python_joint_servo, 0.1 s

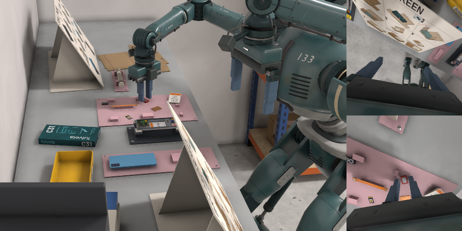R joints 119 77 -125 108 -86 82 -81, 398 -400 804, -1 -1 -100, -93 -36 1, 25. L joints 149 39 -125 80 -50 105 -148, 442 273 1113, 0 0 -100, 0 -100 0, 110. Torso joints 248. Base. Camera 1015 1062 1570, -39 -79 -47, -90 43 2
right.servo_j([2.081, 1.338, -2.190, 1.893, -1.503, 1.434, -1.421])
right.gripper.move(0.025)
left.servo_j([2.594, 0.682, -2.185, 1.390, -0.865, 1.830, -2.585])
left.gripper.move(0.110)
torso.move(0.248)
base.move(0.000, 0.000, 0.000)

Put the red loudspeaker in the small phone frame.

right.servo_j([2.071, 1.336, -2.193, 1.892, -1.507, 1.422, -1.421])
